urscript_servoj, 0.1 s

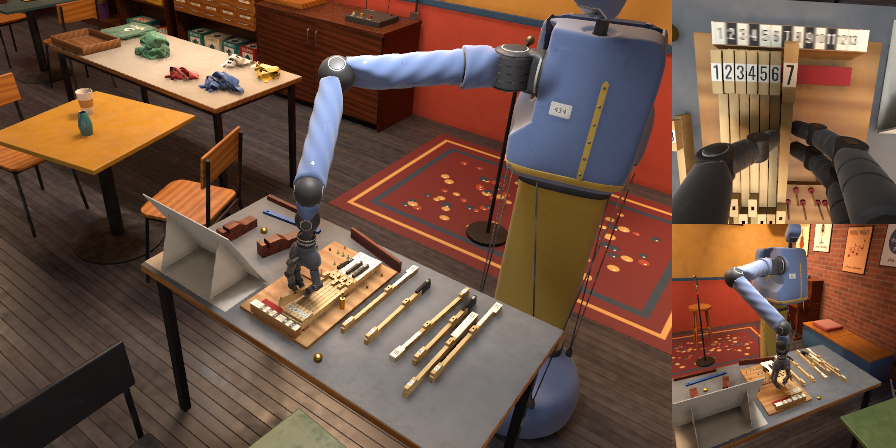R joints 90 63 -123 85 -55 0 -144, 721 -647 73, 5 -3 -100, -23 -97 2, 10, tips 0 -15 175, 15 17 179, -15 17 180. Torso joints 860. Base. Camera 1999 87 1293, -75 -37 -55, -45 89 2
servoj([1.5667, 1.1066, -2.1398, 1.4801, -0.9620, -0.0052, -2.5176])
rq_move(238)
set_thumb([0.000, -0.015, 0.175])
set_index([0.015, 0.017, 0.179])
set_middle([-0.015, 0.017, 0.180])
set_torso([0.860])
set_base([0.000, 0.000, 0.0000])

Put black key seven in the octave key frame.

servoj([1.5644, 1.1049, -2.1405, 1.4776, -0.9600, -0.0071, -2.5169])
rq_move(228)
set_thumb([0.000, -0.018, 0.174])
set_index([0.015, 0.020, 0.178])
set_middle([-0.015, 0.020, 0.179])
set_base([0.000, 0.000, -0.0003])
